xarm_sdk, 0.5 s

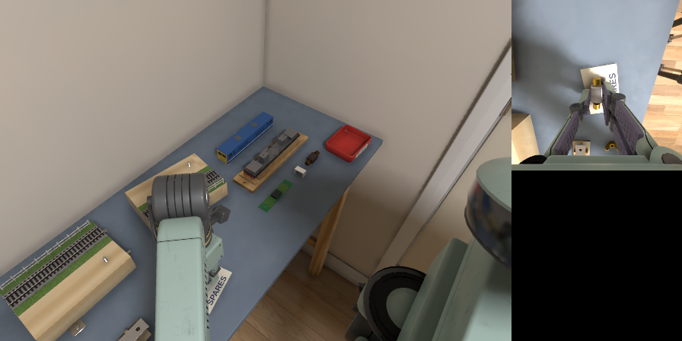R 543 115 30, 0 0 -100, -100 -5 0, 19. Base. Camera 298 276 636, 41 -54 -74, -79 -61 1
arm.set_servo_cartesian([543.2, 115.5, 29.8, 179.9, -0.2, -86.9])
arm.set_gripper_position(136)
base.move(0.0, 0.0, 0.0)

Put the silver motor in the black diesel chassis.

arm.set_servo_cartesian([545.8, 106.3, 62.7, 180.0, -0.2, -86.9])
arm.set_gripper_position(97)
base.move(0.0, 0.2, 0.0)
